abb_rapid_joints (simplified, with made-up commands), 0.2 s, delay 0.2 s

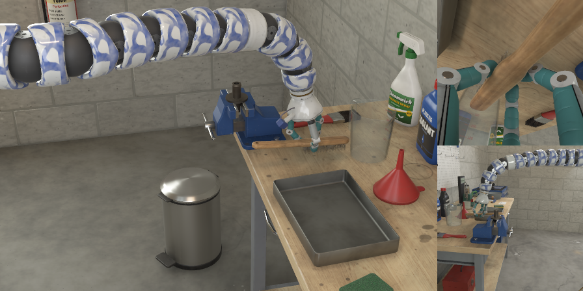R joints 11 30 -17 -3 -4 -22 -69, 947 18 975, 20 4 -98, -7 100 2, 22, tips 0 -25 146, 11 9 143, -14 11 144. Torso joints 703. Camera 440 -1410 1844, 15 85 -50, 98 -19 -2
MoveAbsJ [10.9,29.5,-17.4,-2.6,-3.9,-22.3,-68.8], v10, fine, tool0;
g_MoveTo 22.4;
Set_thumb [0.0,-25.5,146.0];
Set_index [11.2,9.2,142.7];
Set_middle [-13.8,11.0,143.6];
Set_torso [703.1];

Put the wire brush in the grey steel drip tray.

MoveAbsJ [8.6,30.2,-13.7,-2.3,-4.0,-25.1,-55.8], v200, fine, tool0;
g_MoveTo 7.6;
Set_thumb [0.0,-2.2,135.4];
Set_index [9.0,-6.7,137.5];
Set_middle [-9.4,-8.5,136.4];
